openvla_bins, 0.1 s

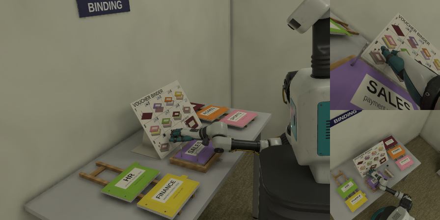R 70 179 1376, -43 73 54, -79 -59 16, 0, tips 64 96 80, 23 80 105, 5 84 111, -14 78 106, -31 69 91. Base. Camera 696, -9 -93 -36

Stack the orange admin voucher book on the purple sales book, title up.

128 128 128 128 128 128 0 128 128 128 128 128 128 128 128 128 128 128 128 128 128 128 126 122 128
